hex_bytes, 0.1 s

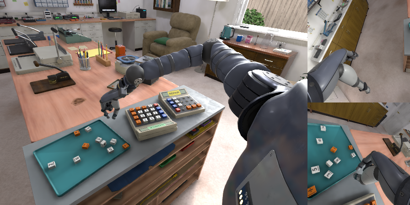R -160 447 559, 0 100 -4, -99 0 15, 1, tips 15 35 124, 16 59 125, 6 44 73, -10 40 65, -21 39 58. L -258 240 -26, 0 100 0, 98 0 -19, 96, tips 15 12 123, 21 -106 124, 4 -106 125, -13 -107 122, -28 -104 102. Base. Camera 534, 3 55 84, 100 -6 0

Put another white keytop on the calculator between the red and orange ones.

83180D7E181983A74CD768008008008008008008008008008017FF8127FC7FF812800800800800800800000800800800800800800800800800800800800800800800800800800
